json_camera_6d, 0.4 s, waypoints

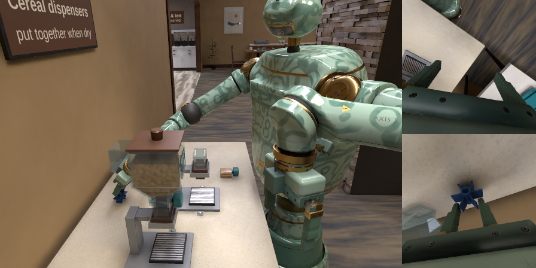R -326 222 1043, -51 71 49, -34 36 -87, 37. L 161 163 492, 3 93 37, 29 34 -89, 110. Base. Camera 1375, -3 -93 -37
{"right": {"position": [-0.326, 0.222, 1.043], "rotation": [0.790, 0.611, -0.054, -0.336, 0.358, -0.871], "gripper": 0.037}, "left": {"position": [0.161, 0.163, 0.492], "rotation": [0.956, -0.133, 0.260, 0.290, 0.344, -0.893], "gripper": 0.110}, "base": [0.000, 0.000, 0.000]}

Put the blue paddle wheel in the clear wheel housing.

{"right": {"position": [-0.327, 0.216, 1.039], "rotation": [0.792, 0.608, -0.048, -0.328, 0.359, -0.874], "gripper": 0.022}, "left": {"position": [0.161, 0.163, 0.492], "rotation": [0.956, -0.133, 0.260, 0.290, 0.344, -0.893], "gripper": 0.110}, "base": [0.000, 0.000, 0.000]}
